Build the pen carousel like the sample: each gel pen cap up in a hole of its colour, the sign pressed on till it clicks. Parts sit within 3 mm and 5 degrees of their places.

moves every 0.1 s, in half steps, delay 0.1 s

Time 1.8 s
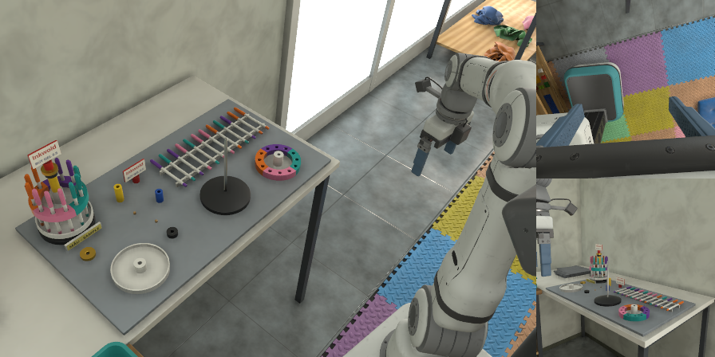C544 R606693463500600500577500564110e593599377

hold
R500504500
R500518500e500518500
R500534500e500536500
R500548500e500546500
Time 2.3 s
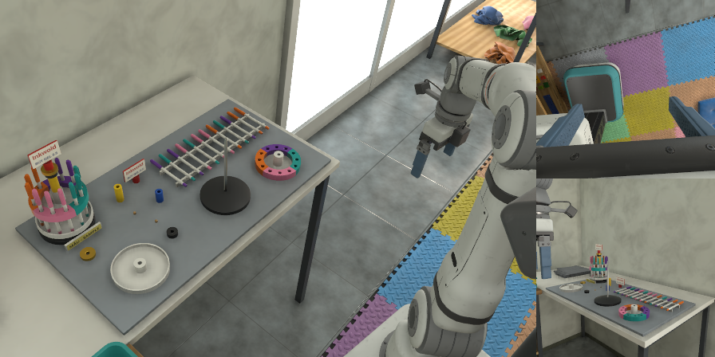C544 R606695463500600500577500564110e593600377

R500554500e501544503
R500550500e501544503
R500544500e500544500
R500542500e500544500
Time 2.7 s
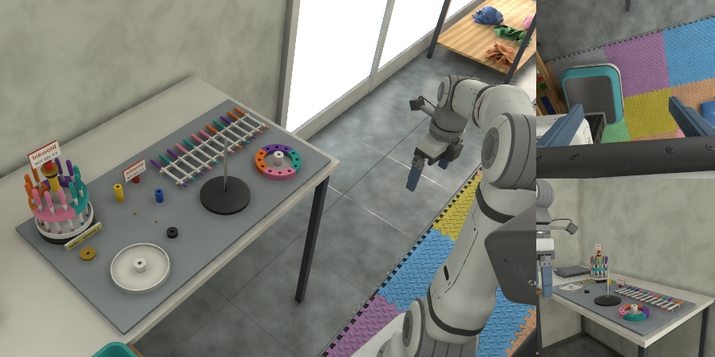C544 R606706463500600500577500564110e594609378

R500542500e500544500
R500538500e499544497
R500526500e499538494
hold
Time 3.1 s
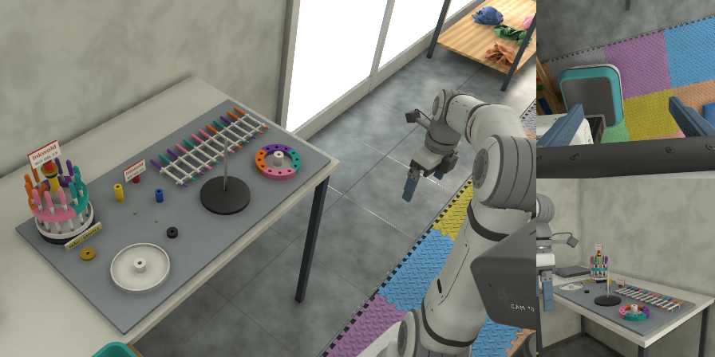C544 R606714463500600500577500564110e593618378

hold
hold
hold
hold
R470504494501492506460
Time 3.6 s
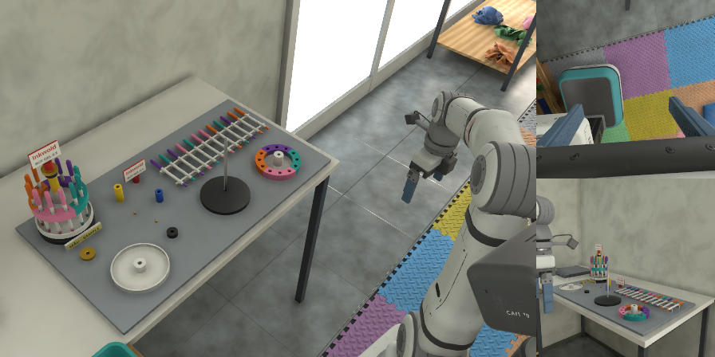C544 R606715463500600500577500564110e593621377

R440510488502482511460
R410514483505478513460
R394516481504476515460
R384518479504476515460
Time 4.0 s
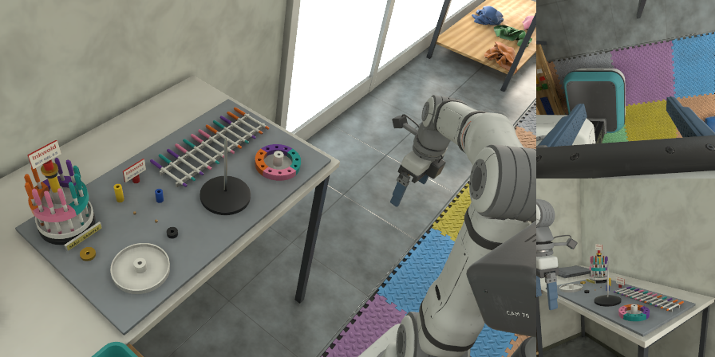C544 R595716461494600502570503571099e592621374

R382518478504476515460
R383516476503476517462
R383516476503476517500
R384518479503478517500
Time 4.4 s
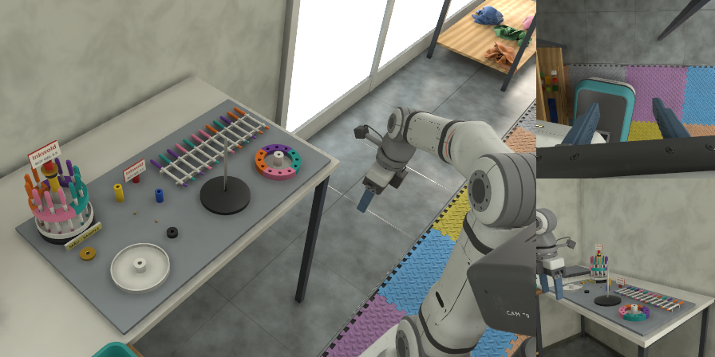C544 R568720456482598502554508584059e591620372

R382518478504478515500
R383516476504478515500
R383516476504478515500
R383516476503478517500
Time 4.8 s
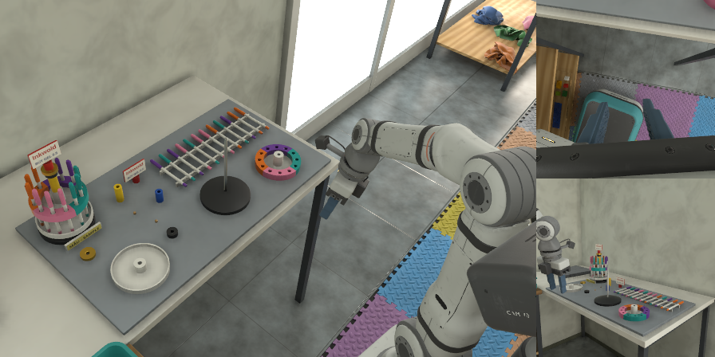C544 R547724452474597502541509591043e589621374

R382518478502478516500
R384516479503478514500
R382516478504478515500
R383516476504478515500
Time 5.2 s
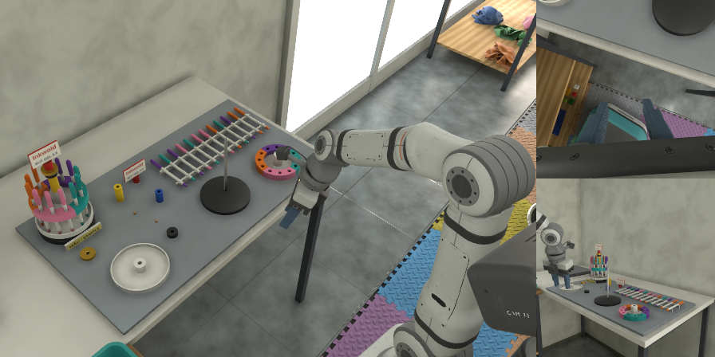C544 R520728446464593498523511597043e582622381

R383516476503478517500
R382516478503478517500
R382516478504478515500
R382514478504476515500
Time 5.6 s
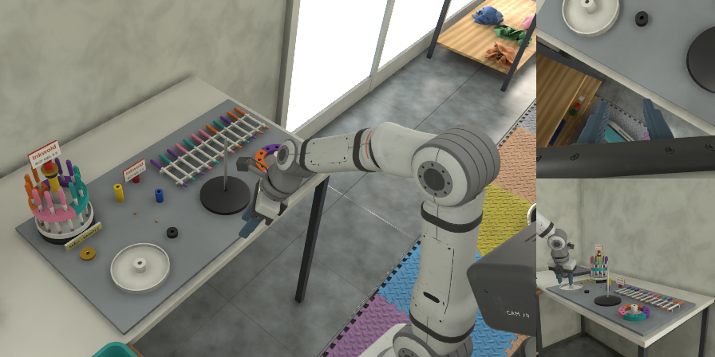C544 R496731441455589494507510599043e572625388

R383514476503476517500
R383516476503478517500
R383516476504478515500
R382514478504476515500
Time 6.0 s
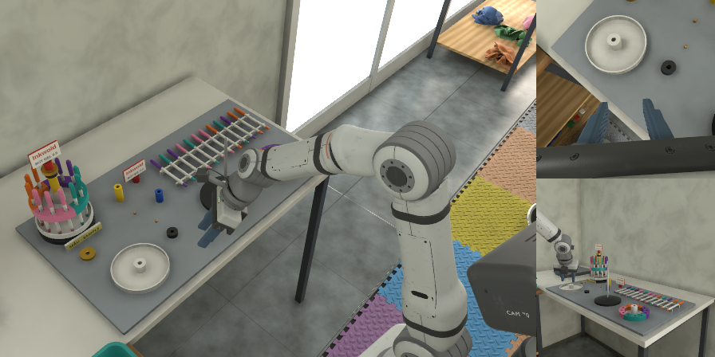C544 R472735435448584489489507599043e558630394

R385514477503476517500
R394514479503476517500
R410512483504478515500
R443506488504484512500
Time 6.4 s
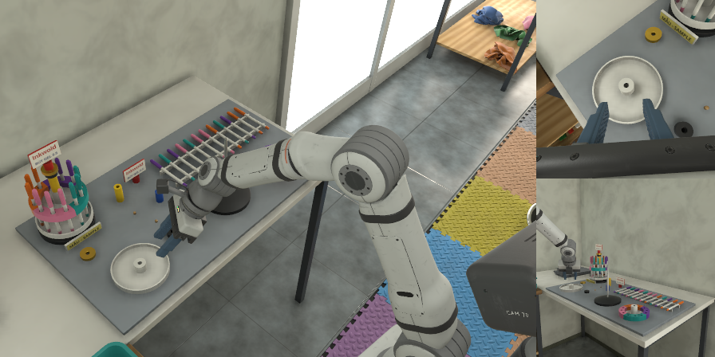C544 R452738431442580482474503596043e548636398

R475502495502492508500
R494498498
hold
hold
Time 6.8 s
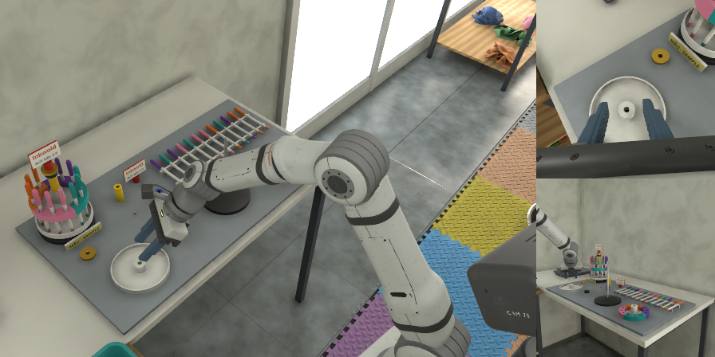C544 R444739429439577479467500594043e543639400

hold
R491520496500498500500
R481542492500496500500
R483552493
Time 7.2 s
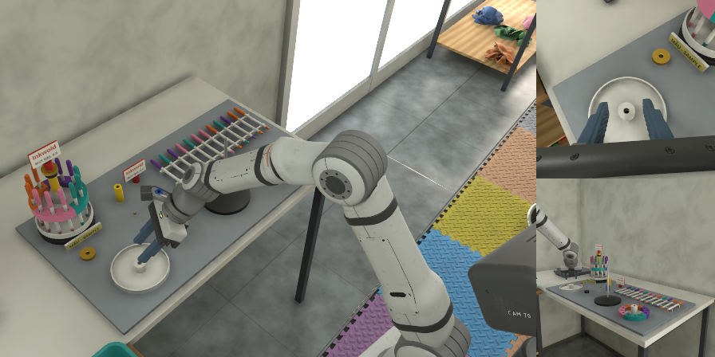C544 R443741429440577478466500594043e542640400

R494548498
R500542500
R500538500
R500524500
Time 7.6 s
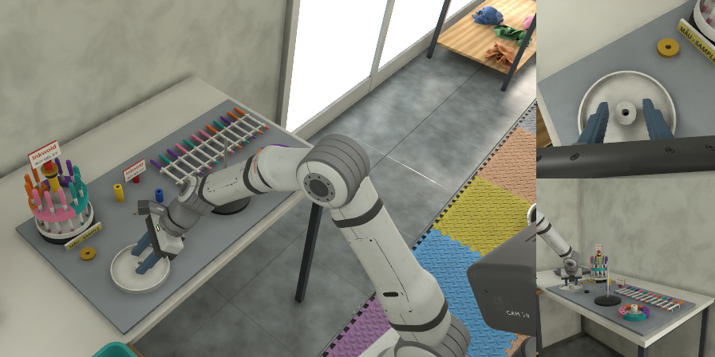C544 R441751428440577478465500594043e537645403

hold
hold
R500498500501500498480
hold
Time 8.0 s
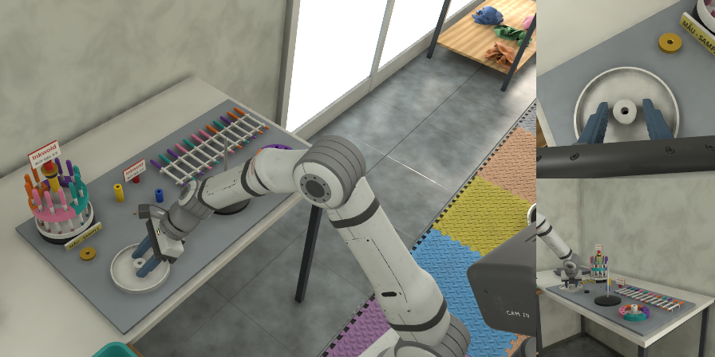C544 R441753428440577478465500594043e536646404

R501498498500500500500
hold
hold
R500500500
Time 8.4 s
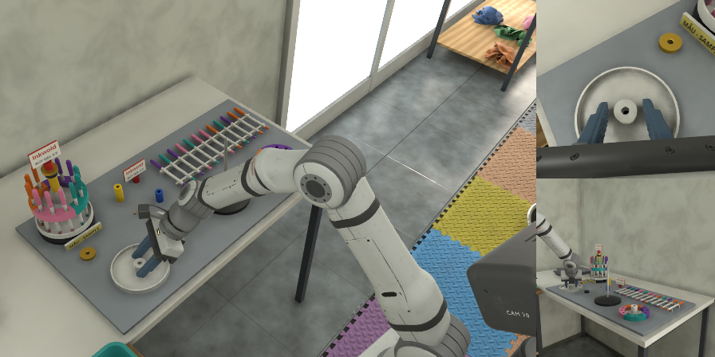C544 R441753428440577478465500594037e536646403

hold
hold
hold
hold
R501474503500502500500
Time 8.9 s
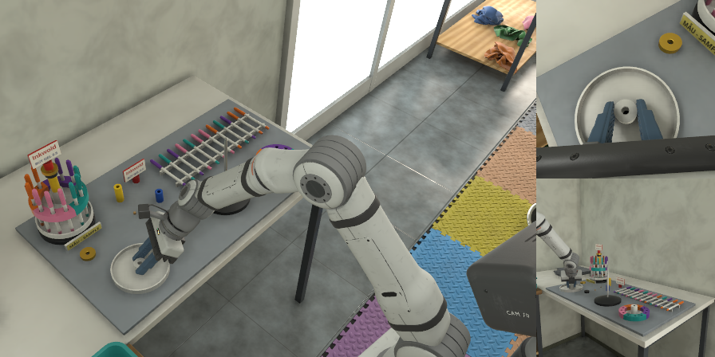C544 R441753428440577478465500594027e536646403

R504444505500504500500
R514418519500510500500
R525410531500514500500
R536410546500516500500
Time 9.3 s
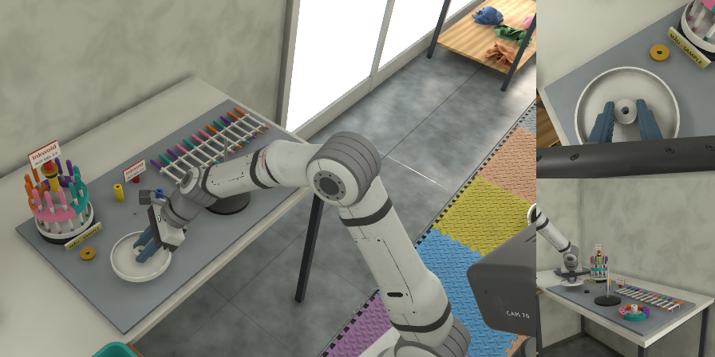C544 R443741431439577481470500595027e541641401

R542416555500516500500
R545422562500516500500
R548426564500516500500
R552430566500514500500
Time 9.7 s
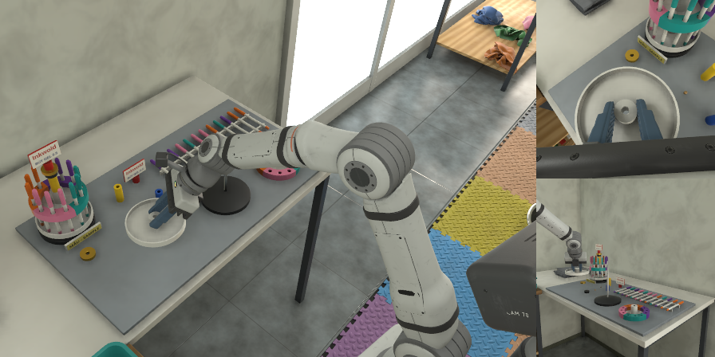C544 R452724442437577488481500598027e552634398

R552434569500514500500
R553440572500516500500
R554440573500516500500
R558444575500516500500
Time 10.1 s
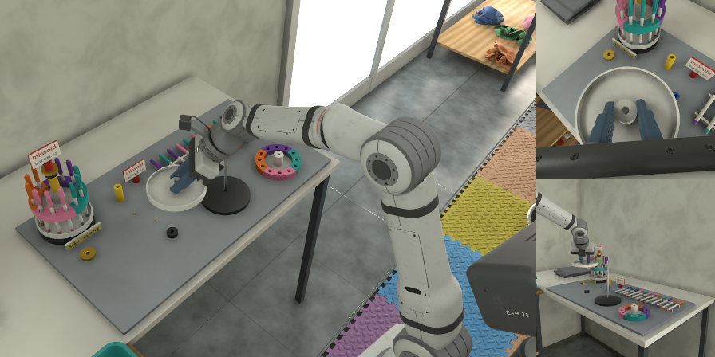C544 R464709459436577496493500600027e562630398

R558446575501516498500
R559450577501516498500
R560452579500516500500
R562460583500516500500
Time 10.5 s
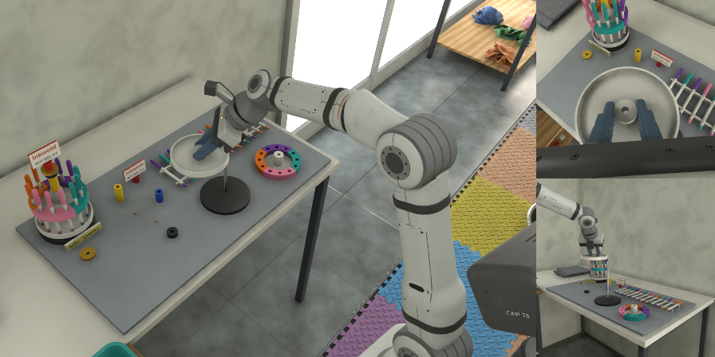C544 R475699473436577502503500600027e566629400

R560470579500516500500
R550496565500516500500
R536522546500514500500
R518526524
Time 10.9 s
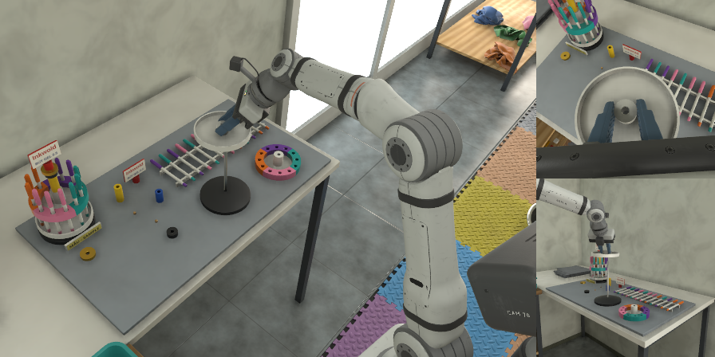C544 R486696489437577509515500599027e570630404

R504516508
R500508500
hold
hold
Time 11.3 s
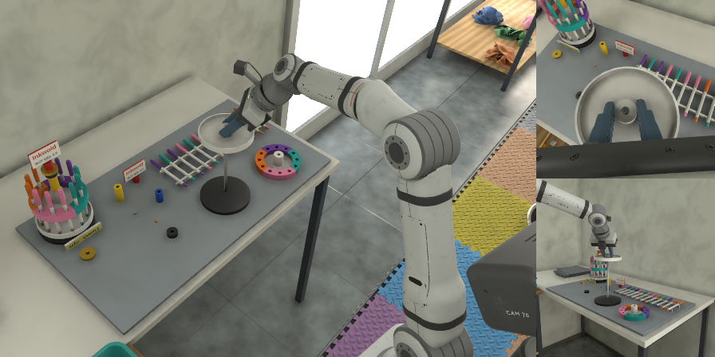C544 R487699491437577510517500599027e570631406

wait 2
R498504499
R497510501502502501500
R497518501
R500524500
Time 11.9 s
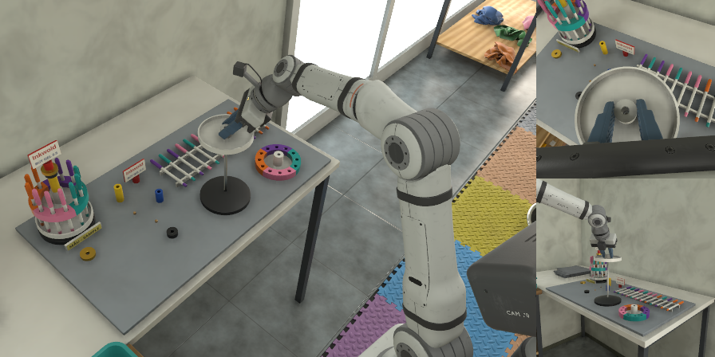C544 R487700490437577511517500599027e570631406

R501538498
R500554500
R500568500
R500580500
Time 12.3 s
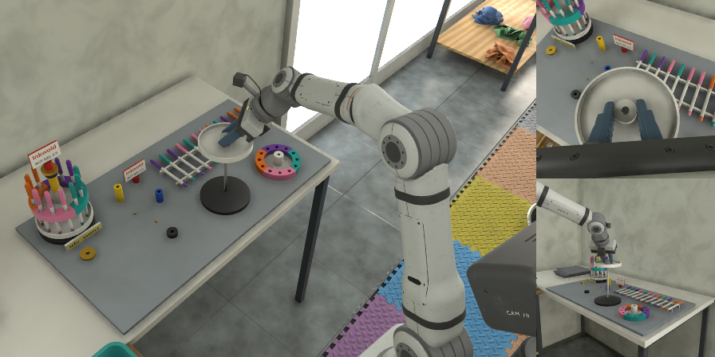C544 R487710490437577511517500598027e568632408

R500586500
R500586500
R500586500
R500586500
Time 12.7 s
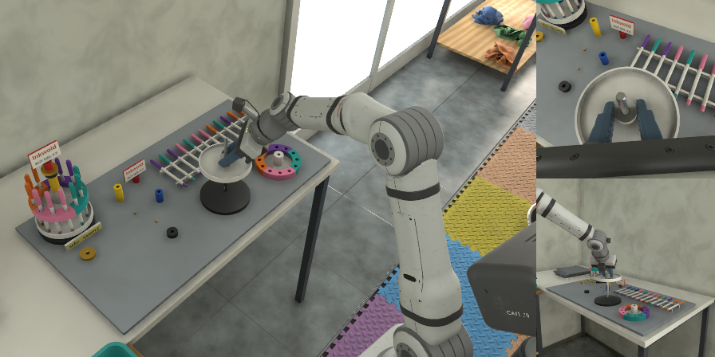C544 R487728490437577511517500598027e565636414

R500582500
R500574500
R500554500
R500534500
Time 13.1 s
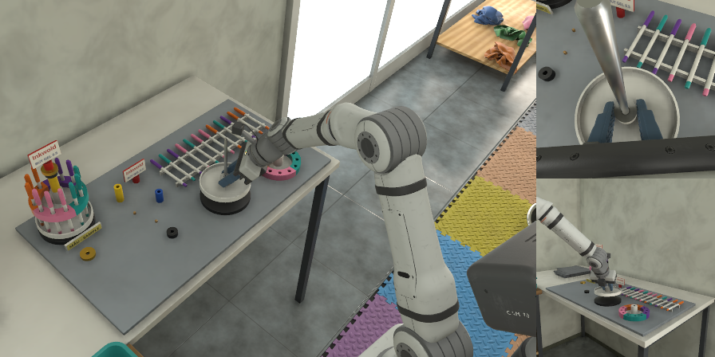C544 R487744490437577511517500598027e561641420

R500514500
hold
hold
hold
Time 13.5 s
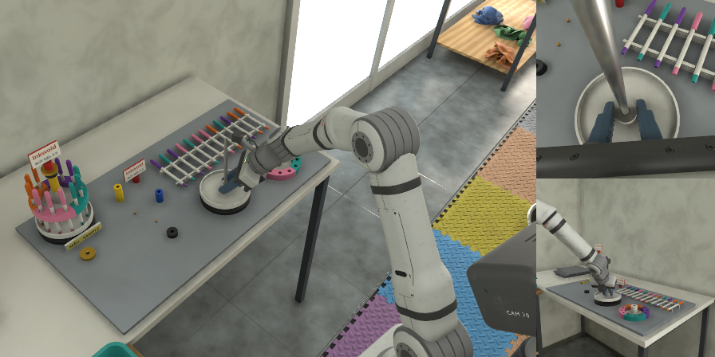C544 R487748490437577511517500598027e561642421

R500500500500500500513
hold
hold
hold
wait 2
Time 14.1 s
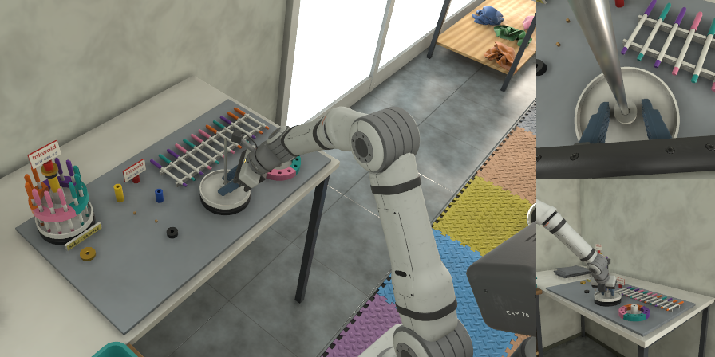C544 R487748490437577511517500598040e561642421

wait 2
R522484496
R542468492498500499496
R549462485495502497500
R539470478488506492500
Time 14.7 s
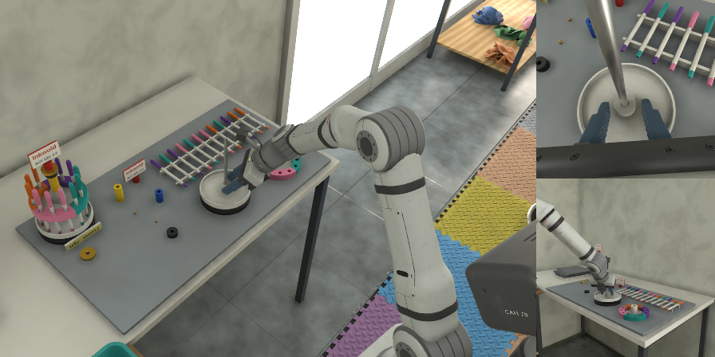C544 R493743489437577511517500598036e565638418

R518480466483510486500
R500486457482514480500
R483494454483518479500
R476498457486518478500
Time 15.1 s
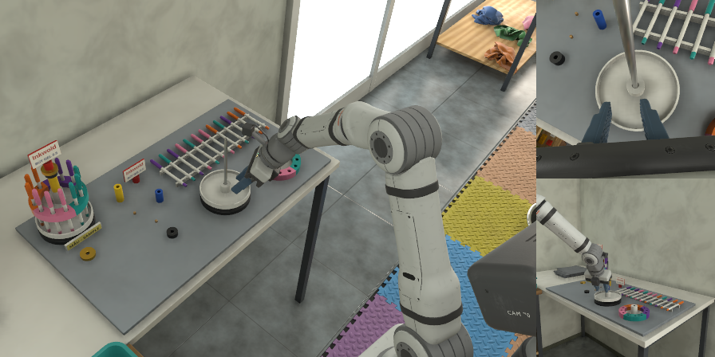C544 R495740482447584507526509596036e565635412

R468500461489520480500
R463500465492522483500
R460500470495522482500
R458500476497522483500
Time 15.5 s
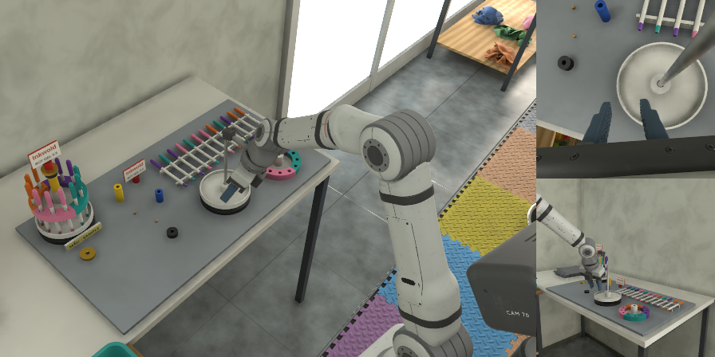C544 R489739474460591508541511591036e560635407

R455502481500524486500
R453502487503526485500
R450504492506528487500
R445502499508528491500
